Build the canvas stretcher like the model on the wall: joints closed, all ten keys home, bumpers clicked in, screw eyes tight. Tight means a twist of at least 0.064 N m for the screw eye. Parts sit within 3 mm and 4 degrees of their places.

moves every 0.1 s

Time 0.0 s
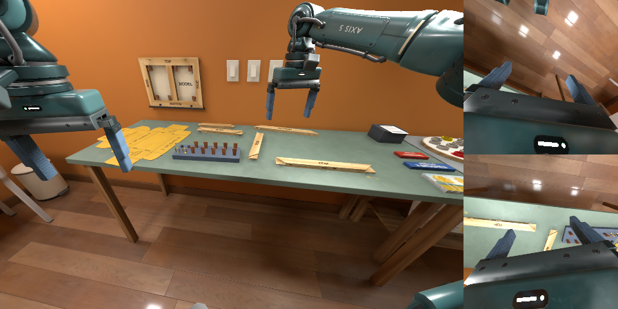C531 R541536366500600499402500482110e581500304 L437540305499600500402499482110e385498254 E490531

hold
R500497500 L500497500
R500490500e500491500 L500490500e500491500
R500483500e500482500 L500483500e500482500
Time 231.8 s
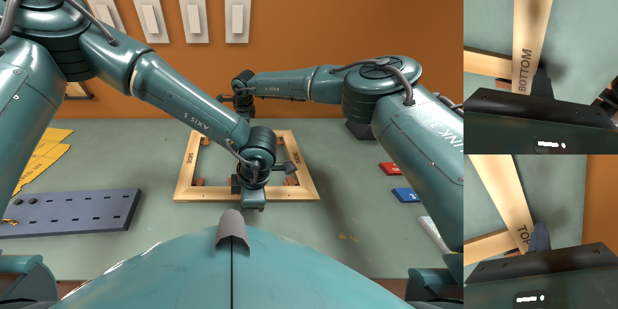C547 R509602381500597523499477597000e559528315 L509601301497600502501502400000e447508310 E500547

L500500504
hold
hold
hold
R499500503 L500499499
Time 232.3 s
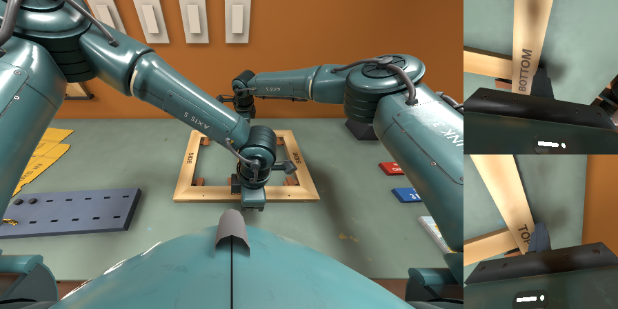C547 R509602381500597524499476597000e559528315 L509601301497600501501501400000e447508310 E500547

R499497507 L500497494
R500487507 L500488493
R500476503 L497478496
R500465501 L484476502
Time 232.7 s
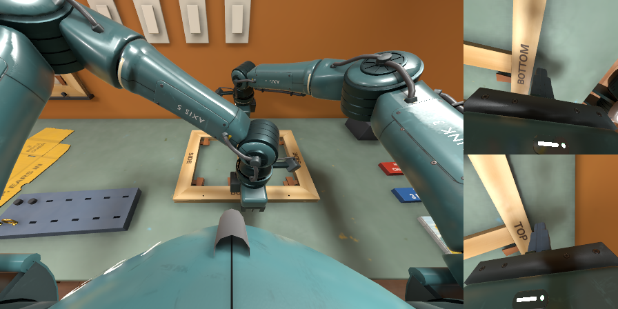C547 R508595383500597523499477597000e557527315 L508594300497600502501502400000e445505309 E500547

R500459500 L468480505500500500530
R500462500 L453488509
R500471500 L444494510500499500500e442494487
R500485500 L439496511e437498482
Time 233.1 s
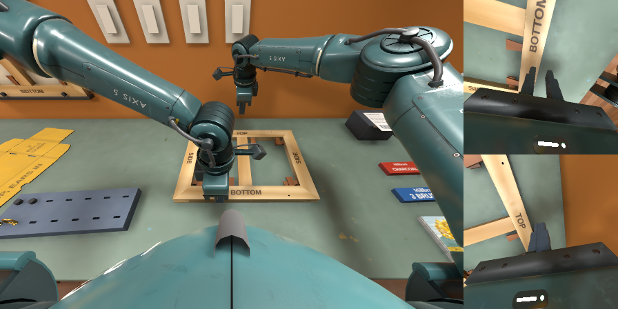C547 R509581383500597523499477597000e558520314 L488590303498600502502502400026e426501305 E500547

R500495500 L437496511e435501476
L436497512e435505470
L436497512500499500500e437509464
R500500500 L437496511e440518460
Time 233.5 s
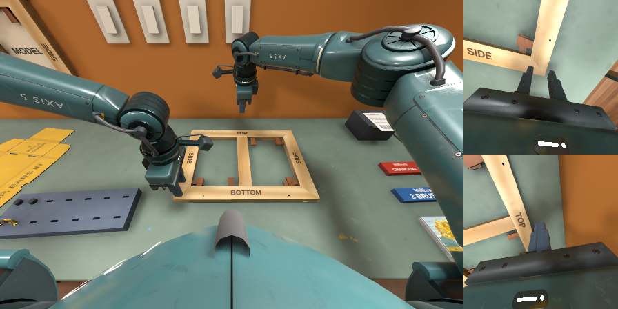C547 R509580383500597523499477597000e558519314 L461589307499600502502502400030e398504293 E500547

L436496511e441527455
L436497511e446538453
L435496512500499501500e456538452
L435496512e465535452
